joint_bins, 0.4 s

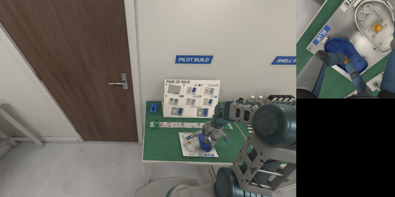R joints 87 -66 7 130 0 43 -9, 340 -268 48, 0 0 -100, 98 -20 0, 7, tips 0 -13 157, 119 0 142, 0 13 158, -119 0 142. Torso joints 526. Base. Camera 24 151 708, 76 -11 -64, -15 -99 0

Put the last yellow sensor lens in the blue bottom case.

128 128 130 130 128 124 128 6 128 128 128 128 128 128 128 128 128 128 128 128 128 128 128 128
